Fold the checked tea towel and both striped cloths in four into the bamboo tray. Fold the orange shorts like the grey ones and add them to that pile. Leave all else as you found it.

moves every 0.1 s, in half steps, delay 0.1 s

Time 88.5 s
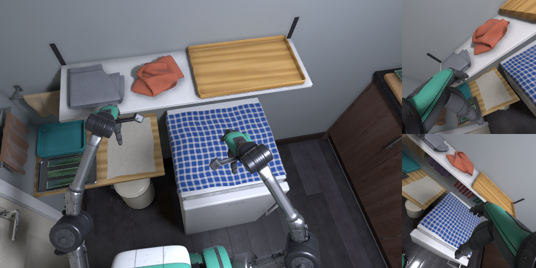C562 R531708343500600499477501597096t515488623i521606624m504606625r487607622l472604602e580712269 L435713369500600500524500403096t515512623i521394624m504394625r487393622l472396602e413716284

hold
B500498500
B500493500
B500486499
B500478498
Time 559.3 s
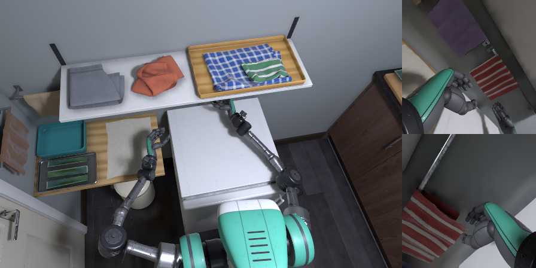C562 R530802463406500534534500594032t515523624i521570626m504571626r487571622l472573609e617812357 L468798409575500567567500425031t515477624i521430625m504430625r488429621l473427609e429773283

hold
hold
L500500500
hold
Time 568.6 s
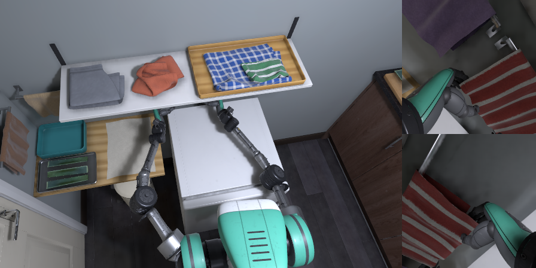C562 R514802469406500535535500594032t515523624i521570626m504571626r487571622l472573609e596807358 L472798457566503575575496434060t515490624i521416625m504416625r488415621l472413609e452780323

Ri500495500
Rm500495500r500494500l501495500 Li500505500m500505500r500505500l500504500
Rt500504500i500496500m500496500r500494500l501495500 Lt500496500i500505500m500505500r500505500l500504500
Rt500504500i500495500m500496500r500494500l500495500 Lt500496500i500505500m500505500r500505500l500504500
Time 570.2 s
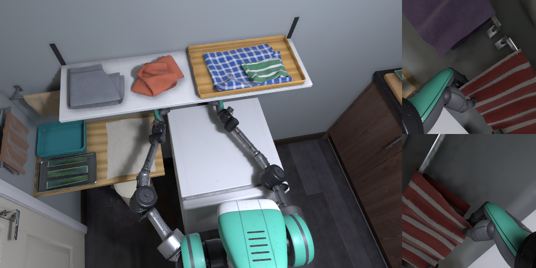C562 R514802469406500535535500594000t515537626i522550625m504550627r487547621l472550609e596807358 L472799457566503575575496434016t515471625i521440626m504439625r488439621l472435609e452780323

Rt501517494i499492497m501495497 Lt500495500i500506500m500506500r500505500l500505500
Rt501516495 Lt499495500i500506500m500506500r500505500l500506500
Lt499495500i500507499m500506500r500505500l500506500
Rm500495498 Lt500495500i500506499m500506500r500505500l500506500
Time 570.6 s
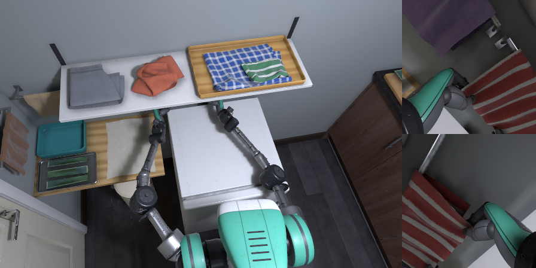C562 R514802469406500535535500594000t515538625i522549625m504550626r487547621l472549609e596807358 L472799457566503575575496434003t515465625i521447626m504446626r488445622l472442609e452780323

Lt500494500m500506500r500505500l500506500
Lt500492499r500505500l500506500
Li499502499m500502499
Lt501490497i499505498m501504498
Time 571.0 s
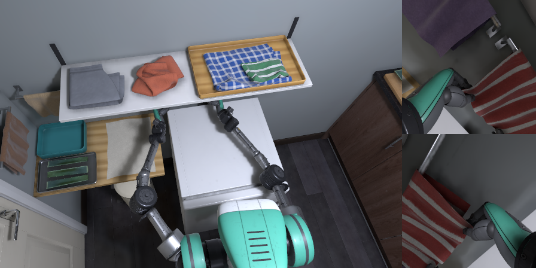C562 R514802469406500535535500594000t515539625i522550625m504549626r487547621l472549609e596807358 L472799457566503575575496434000t514463626i522449626m504451627r488451622l472449610e452780323

Lt502486495i499508497m501505497
Lt502486495i499509497
hold
hold
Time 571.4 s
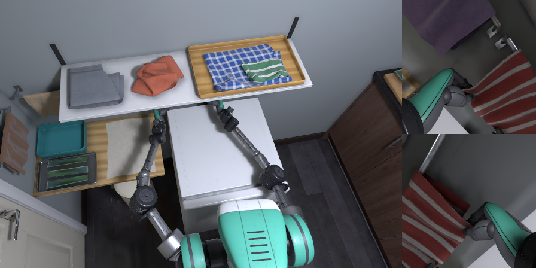C562 R514802469406500535535500594000t515539625i522550625m504549626r487547621l472549609e596807358 L472799457566503575575496434000t515462625i522449626m504451627r488453622l472451609e452780323

hold
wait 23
R502498495 L502498495
R503496488498500501500 L504496489500502500500
R507492481 L503492483497502499500
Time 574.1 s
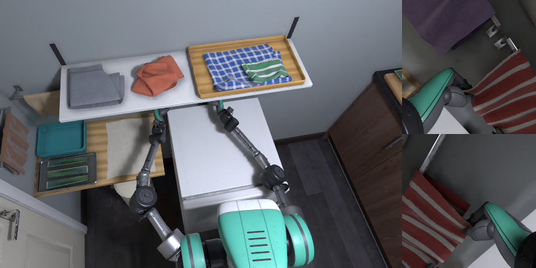C562 R515802468406500535535500594000t515539625i522550625m504549626r487547621l472549609e597808358 L472799456566503575575496434000t514462625i522449626m504451626r488453622l472451609e452780323

R508490474497500499500 L505490478497504499500
R508488467496502500500 L506488471497504499500
R509486463496502500500 L508490465497504499500
R510484462495502498500 L508486465497506499500
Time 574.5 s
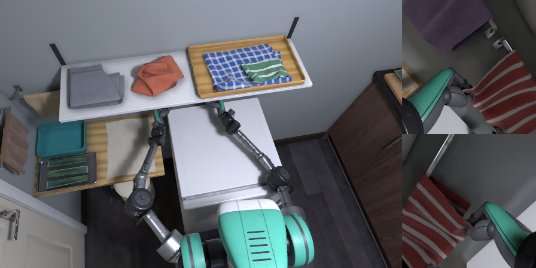C562 R516800462407501536536503593000t515539625i522550625m504549626r487547621l472549609e604811358 L473797451568504573574494433000t514462625i522449626m504451626r488453622l472451609e449776319

R512486461495500498500e545502496 L508486465497506499500
R512486461495500498500e541500498 L508486467497506499500
R510484462496500500500e536500496 L510486466497506499500
R510484462496502500500 L509488464496506500500
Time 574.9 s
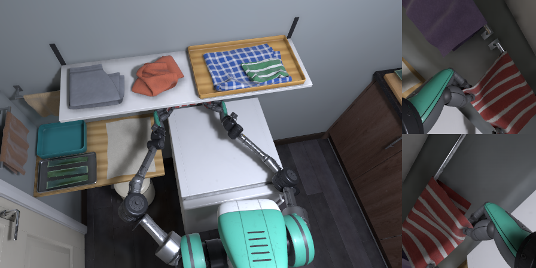C562 R519797454407504537537506593000t515539625i522550625m504549626r487547621l472549609e613813357 L475794444571505571571492430000t514462625i522449626m504451626r488453622l472451609e445771313

R510482462495500498500 L508484465495506498500
R511484463493498499500 L508486465493504499500
R512482465493498499500 L510486466493504499500
R512482465491496500500 L510486466493504499500
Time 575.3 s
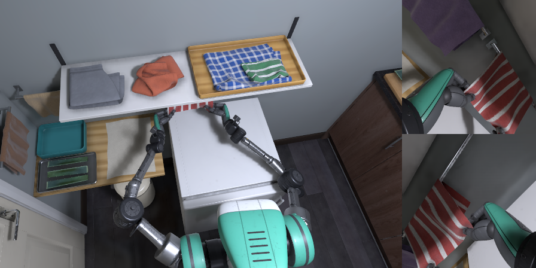C562 R521794447407506537537510592000t515539625i522550625m504549626r487547621l472549609e619813356 L476791437573507568569489428000t515461625i522449626m504452626r488453622l472451609e442766307

R509480464491496500500 L508482467492504497500
R509478464493496499500e529482499 L509480469492504497500
R511478463493496499500 L511480468492504497500e503464474
R512478465491496500500 L510480466493504499500e505462473
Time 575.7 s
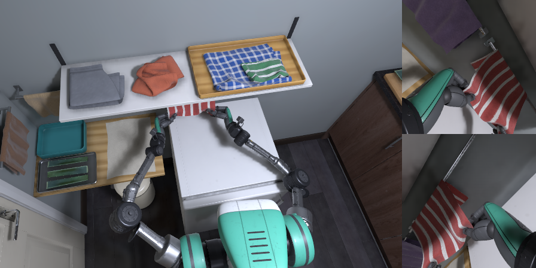C562 R523790439406508534535515592000t515539625i522550625m504549626r487547621l472549609e625811356 L478788430575510566566483427000t515461625i522449626m504452626r488453622l472451609e441760302

R512480465490496498500 L511480468493504499500e505466473
R512478465492496497500 L509482469492504497500e508466474
R510478466493496499500 L509482469492504497500e508468474
R511478468491496500500 L511478468493504499500e507472472
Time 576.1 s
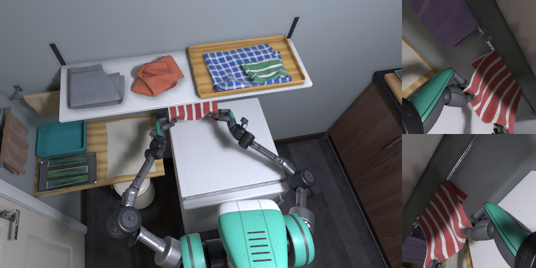C562 R526785431406511531533522592000t515539625i522550625m504549626r487547621l472549609e631807355 L480784422577512563564477427000t515461625i522449626m504452626r488453622l472451609e443750294

R511476468491496500500 L511480468493504499500e504476471
R513476467493496499500 L511482468492504497500e502480472
R510474466493496499500 L510478471492504497500e502482472
R510480471493496499500 L509482473495504498500e501486475
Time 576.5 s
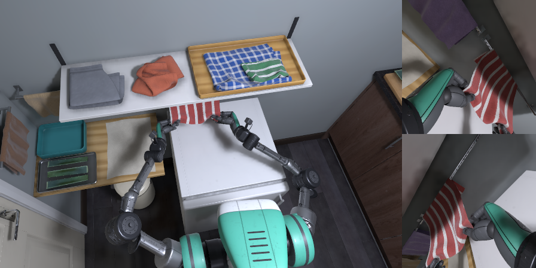C562 R528781425405513528531526592000t515539625i522550625m504549626r487547621l472549609e634805354 L482781416578514561562473426000t515461625i522449626m504452626r488453622l472451609e444746290

R507482477493496499500 L507484479496504500500e501490479
R506484484 L506488484496502500500e499494485
R506490488497498499500 L503492488
R504494494
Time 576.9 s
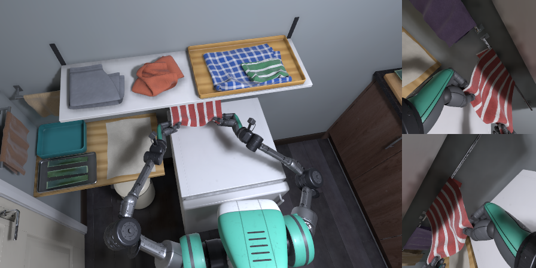C562 R529778421404515526529530591000t515539625i522550625m504549626r487547621l472549609e637802354 L484778412579516559561470426000t515461625i522449626m504452626r488453622l472451609e444744285

hold
L502500499
hold
hold
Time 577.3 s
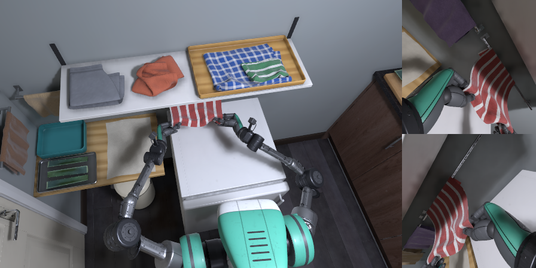C562 R530777420404515525529530591000t515539625i522550625m504549626r487547621l472549609e637802354 L484778411579516559561470426000t515461625i522449626m504452626r488453622l472451609e444744285

hold
hold
L500498500499500498500
hold
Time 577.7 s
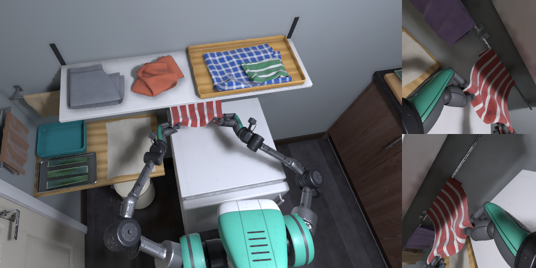C562 R530777420404515525529530591000t515539625i522550625m504549626r487547621l472549609e637802354 L484778411579516559561470426000t515461625i522449626m504452626r488453622l472451609e444743285

hold
hold
hold
hold
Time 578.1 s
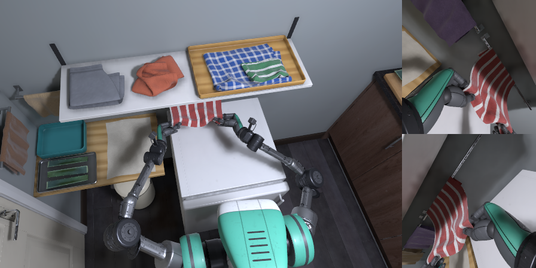C562 R530777420404515525529530591000t515539625i522550625m504549626r487547621l472549609e637802354 L484777411579516559560469427000t515461625i522449626m504452626r488453622l472451609e444744285

hold
hold
hold
hold
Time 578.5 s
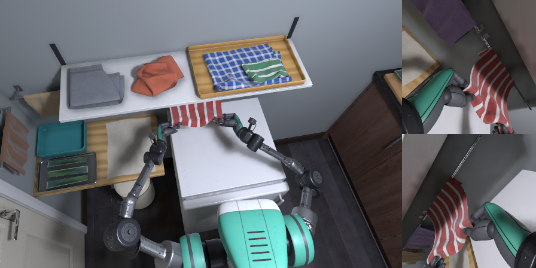C562 R530777420404515525529530591000t515539625i522550625m504549626r487547621l472549609e637802354 L484777411579516559560469427000t515461625i522449626m504452626r488453622l472451609e444744285

hold
hold
hold
hold
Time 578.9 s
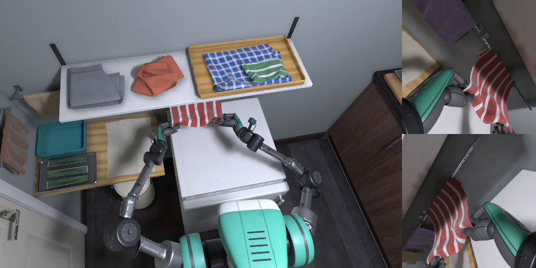C562 R530777420404515525529530591000t515539625i522550625m504549626r487547621l472549609e637802354 L484777411579516559560469427000t515461625i522449626m504452626r488453622l472451609e444744285

hold
hold
hold
hold
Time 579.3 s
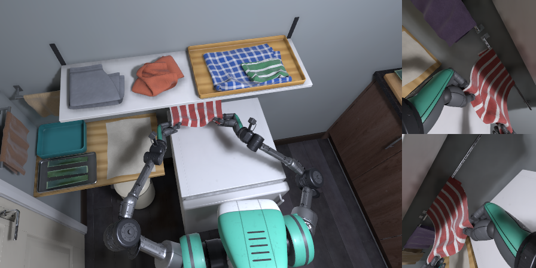C562 R530777420404515525529530591000t515539625i522550625m504549626r487547621l472549609e637802354 L484777411579516559560469427000t515461625i522449626m504452626r488453622l472451609e444744285

hold
hold
hold
hold
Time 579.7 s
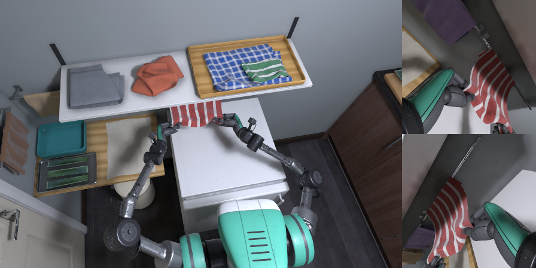C562 R530777420404515525529530591000t515539625i522550625m504549626r487547621l472549609e637802354 L484777411579516559560469427000t515461625i522449626m504452626r488453622l472451609e444744285

hold
hold
hold
R501492497e493506499 L501494497
R500476496e478516495 L500478496e500484496
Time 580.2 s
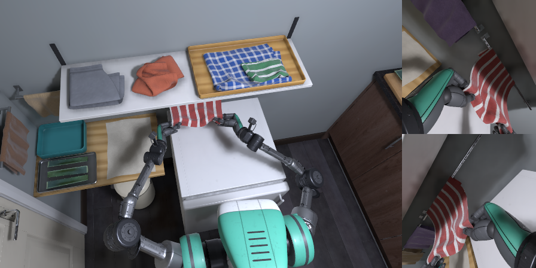C562 R530777420404515525529530591000t515539625i522550625m504549626r487547621l472549609e637802354 L484777411579516559560469427000t515461625i522449626m504452626r488453622l472451609e444744285

R500458496e463516489 L502458495503500501500e499468494
R502444495503500501500e455508484 L500444496e501458493
R503442496e454498482 L500442496e500458496
R502454499e460490482 L501452497e499462498
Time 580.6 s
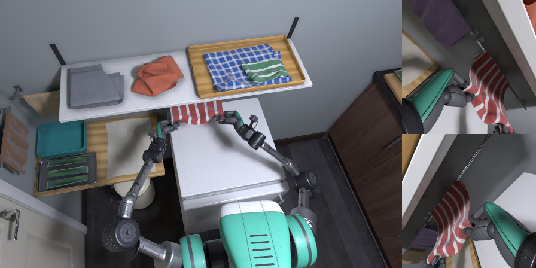C562 R530769419404514525528530591000t515539625i522550625m504549626r487547621l472549609e630804352 L484769411579515559560470426000t515461625i522449626m504452626r488453622l472451609e444738283

R499460503e466482481 L500458500e500464500
R499462503e468480480 L499462503e500464500
R498462501e468480480 L499462503e501464502
R500464500498502501500e464482480 L498464501e501466502
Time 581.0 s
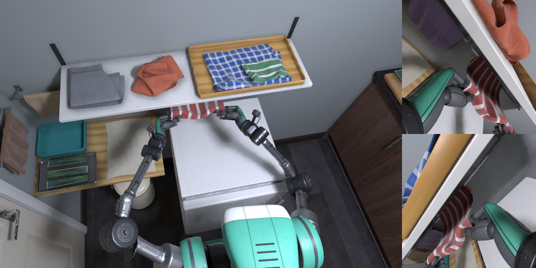C562 R530760419404514525528529591000t515539625i522550625m504549626r487547621l472549609e623801348 L484760411579515559560470426000t515461625i522449626m504452626r488453622l472451609e444730283

R499468503e460486477 L498468501e499470503
R500480504e460490473 L499482503498500501500e498472505
R500496504e463504478 L500496504e499486507
Re477510489 Le500496504
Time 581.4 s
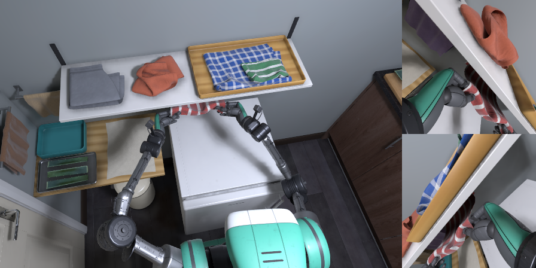C562 R530753420404514525529530591000t515539625i522550625m504549626r487547621l472549609e615798344 L484753411579516559560470426000t515461625i522449626m504452626r488453622l472451609e444724283

hold
R500494500500500500500
hold
hold
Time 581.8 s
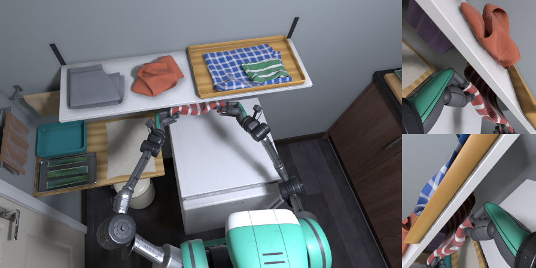C562 R530754420404515525529530591000t515539625i522550625m504549626r487547621l472549609e612799342 L484754412579516559561470426000t515461625i522449626m504452626r488453622l472451609e444723284

hold
R500498500
hold
hold
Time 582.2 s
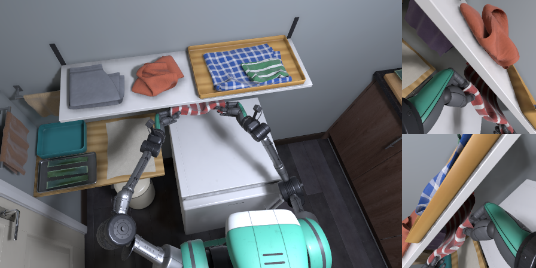C562 R530754420404515525529530591000t515539625i522550625m504549626r487547621l472549609e612799342 L484754411579516559561470426000t515461625i522449626m504452626r488453622l472451609e444723284

L499498498
hold
R502498495 L500498496499500498500
R504498489497500499500 L502498490497500499500
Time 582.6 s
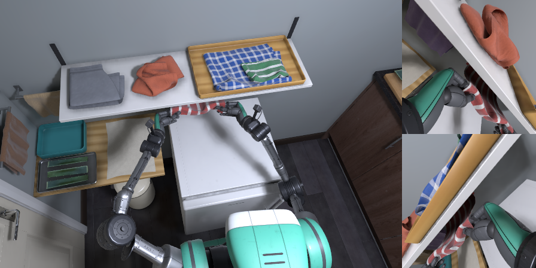C562 R530754420404515525529530591000t515539625i522550625m504549626r487547621l472549609e612799342 L484754411579516559561470426000t515461625i522449626m504452626r488453622l472451609e444723284

R507496483495500498500 L504496480495500498500
R513492476494500496500 L505494473495500498500
R516492468492500497500 L508492465493500499500
R517490461490500498500 L512490461490500498500
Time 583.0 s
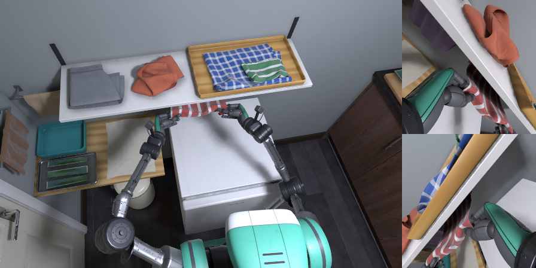C562 R532753416405517525529533590000t515539625i522550625m504549626r487547621l472549609e613799342 L484753407579517558560466428000t515461625i522449626m504452626r488453622l472451609e444722281

R517490456490500498500 L517490456490502498500
R516490455490500498500 L518490456490502498500
R515492457490500498500 L518492456490500498500
R515492457490498498500 L519492457490500498500
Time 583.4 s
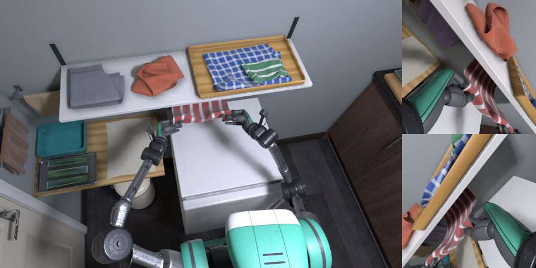C562 R535752407405520524530540587000t515539625i522550625m504549626r487547621l472549609e615799342 L488752398580520557559461430000t515461625i522449626m504452626r488453622l472451609e443719274

R518492458490498498500 L519492457490502498500
R519492457489500496500 L519492457490502498500
R519492457489500496500e512494503 L518492456490500498500
R517492456492500497500e512494503 L518492456490500498500
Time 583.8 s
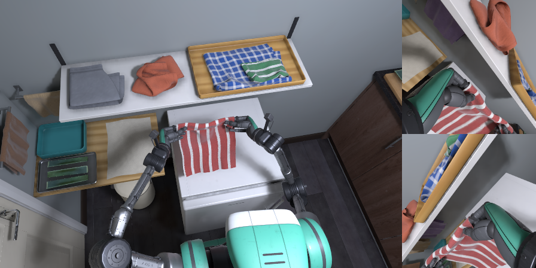C562 R539750398405523522531545584000t515539625i522550625m504549626r487547621l472549609e616799342 L491750389580522555559455433000t515461625i522449626m504452626r488453622l472451609e444717266

R518494456493500499500 L519492457491500500500
R518494456493498499500 L520494459493500499500
R519494457490498498500 L520494459493502499500
R520494459490500498500 L520494459490502498500
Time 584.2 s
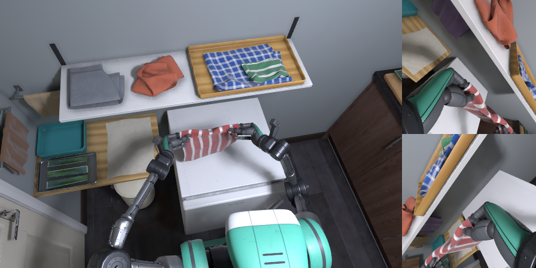C562 R543749389405525520531550581000t515539625i522550625m504549626r487547621l472549609e618799342 L495749380580525554559450436000t515461625i522449626m504452626r488453622l472451609e445715259

R518494460492500497500e514490502 L522494458490500498500
R520494459492500497500e530484503 L522494458493500499500
R522494458493500499500e539478503 L522494458493502499500
R524496457493498499500e541480502 L522496458493502499500
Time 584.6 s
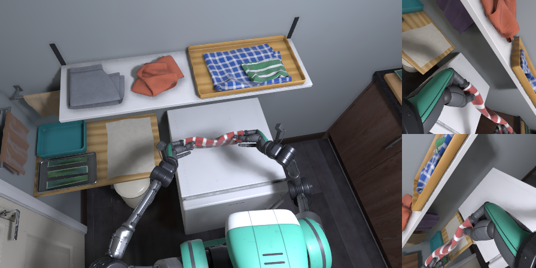C562 R547748380406528519532554578000t515539625i522550625m504549626r487547621l472549609e621797342 L499748371581527553558446439000t515461625i522449626m504452626r488453622l472451609e445714253

R522496458492498497500e541478502 L522496458493500499500
R523496460492500497500e540474501 L523496460493500499500
R520496464495500498500e541474498 L522496463493500499500
R518496469496498500500e542476495 L520496468
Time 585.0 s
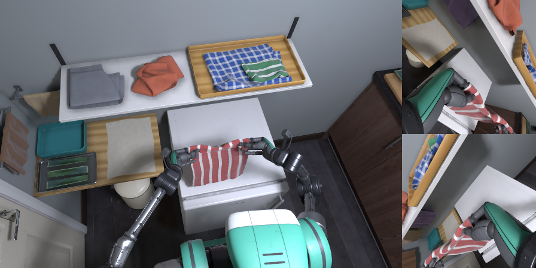C562 R552748372406530518533558575000t515539625i522550625m504549626r487547621l472549609e630792342 L504747363581529551557442442000t515461625i522449626m504452626r488453622l472451609e445715247

R515498475496498500500e536478496 L515496475496502500500
R511498481e527482496 L509498482
R505500491497500499500e516488497 L506500490497500499500
R501498497
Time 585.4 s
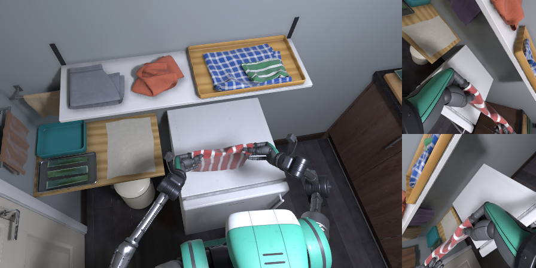C562 R554747367406530517532560574000t515539625i522550625m504549626r487547621l472549609e638788341 L507747358581530550557440443000t515461625i522449626m504452626r488453622l472451609e445716243

hold
hold
R500500500
hold
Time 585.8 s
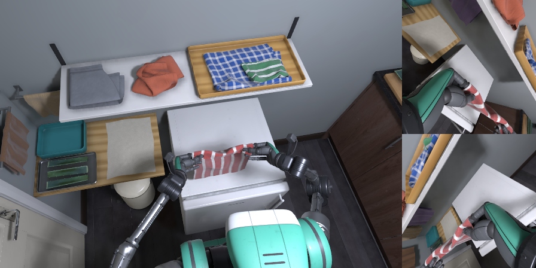C562 R555747367406531516532560573000t515539625i522550625m504549626r487547621l472549609e638787341 L507747358581530550557440444000t515461625i522449626m504452626r488453622l472451609e446716243

hold
hold
hold
hold
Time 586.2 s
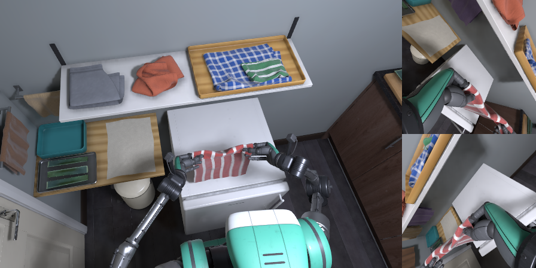C562 R555747367406531516532560573000t515539625i522550625m504549626r487547621l472549609e638787341 L507747358581530550557440444000t515461625i522449626m504452626r488453622l472451609e446716243

hold
hold
hold
hold
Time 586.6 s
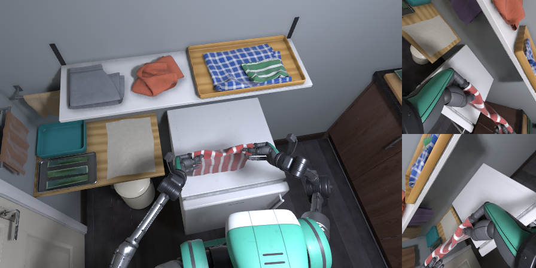C562 R555747367406531516532560573000t515539625i522550625m504549626r487547621l472549609e638787341 L507747358581530550557440444000t515461625i522449626m504452626r488453622l472451609e446716243

hold
hold
hold
hold
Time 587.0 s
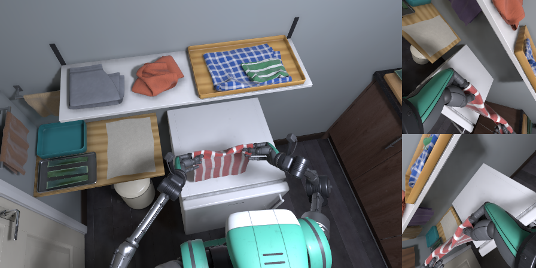C562 R554747367406531516532560573000t515539625i522550625m504549626r487547621l472549609e638787341 L507747358581530550557440444000t515461625i522449626m504452626r488453622l472451609e446716243

hold
hold
hold
hold
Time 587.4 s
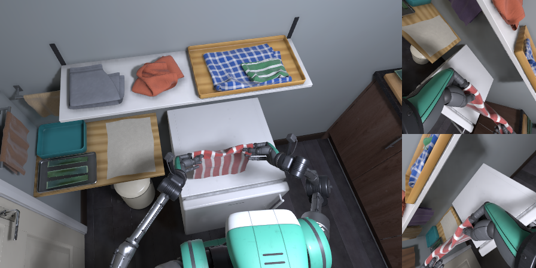C562 R554747367406531516532560573000t515539625i522550625m504549626r487547621l472549609e638787341 L507747358581530550557440444000t515461625i522449626m504452626r488453622l472451609e446716243

hold
hold
hold
hold
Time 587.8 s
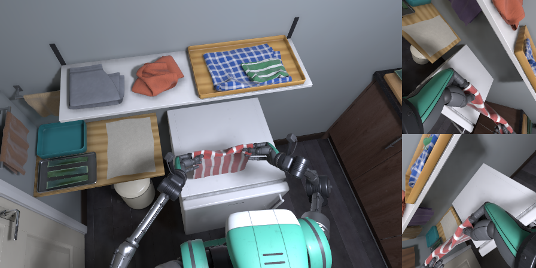C562 R555747367406531516532560573000t515539625i522550625m504549626r487547621l472549609e638787341 L507747358581530550557440444000t515461625i522449626m504452626r488453622l472451609e446716243

hold
hold
hold
hold
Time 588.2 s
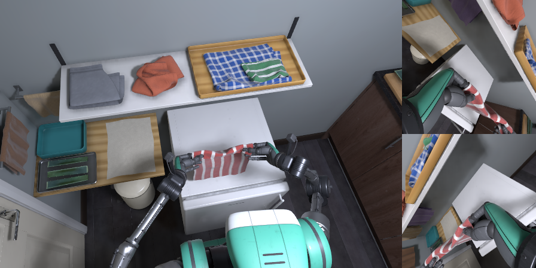C562 R555747367406531516532560573000t515539625i522550625m504549626r487547621l472549609e638787341 L507747358581530550557440444000t515461625i522449626m504452626r488453622l472451609e446716243

hold
hold
hold
hold
